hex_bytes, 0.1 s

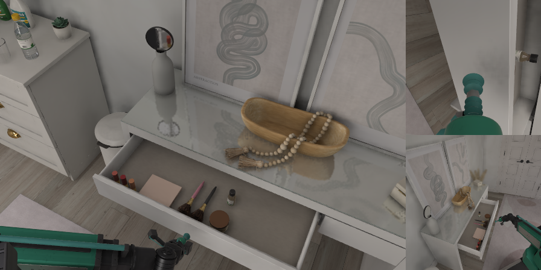R -55 1202 580, 31 62 72, 21 -78 59, 40. Camera 1261, 0 75 66, 100 0 0

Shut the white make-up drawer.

7DA7DC8658187C97CC000
